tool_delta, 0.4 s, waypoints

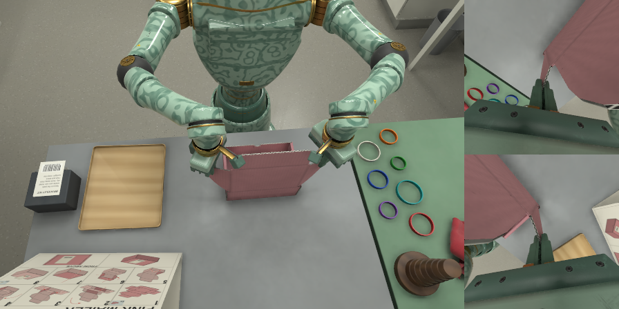R -46 717 315, 1 100 -5, -38 -4 -92, 2. L 254 716 338, 1 100 -4, -53 4 85, 2. Base. Camera 911, 1 89 45, 100 -2 0

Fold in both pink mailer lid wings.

R503482499498503535498 L500519503502501465498 B500500500
